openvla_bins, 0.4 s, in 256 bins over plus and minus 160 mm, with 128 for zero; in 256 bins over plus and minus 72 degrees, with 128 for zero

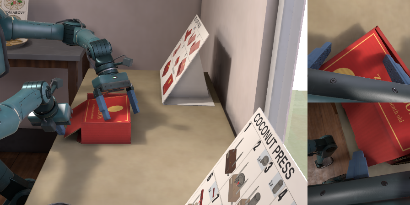R -275 83 1301, 13 51 85, 99 -4 -13, 0. L -98 31 1335, 33 93 -13, -69 15 -71, 110. Base. Camera 574, 3 -93 -35

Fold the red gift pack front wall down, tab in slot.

144 131 131 128 128 128 0 128 123 126 126 121 147 254 128 128 128
